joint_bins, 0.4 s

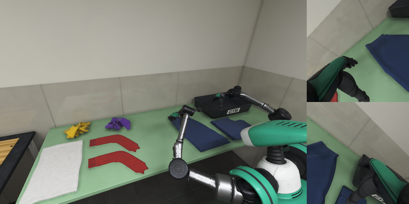R joints 139 42 -83 87 -108 85 -131, 681 -178 222, 17 -2 -99, 98 -8 17, 96, tips 15 -12 123, 21 106 124, 4 107 125, -13 107 121, -28 102 104. L joints 112 48 -54 96 65 -92 35, 654 217 164, 9 -1 -100, -99 8 -9, 96, tips 15 12 123, 21 -106 124, 4 -106 125, -13 -107 122, -28 -104 102. Torso joints 63. Base. Camera -48 748 774, 81 -38 -45, -43 -91 1

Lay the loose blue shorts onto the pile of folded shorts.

128 128 128 128 128 128 128 255 128 128 128 128 128 128 128 128 128 128 128 128 128 128 128 128 128 128 128 128 128 128 255 128 128 128 128 128 128 128 128 128 128 128 128 128 128 128 128 121 172 110
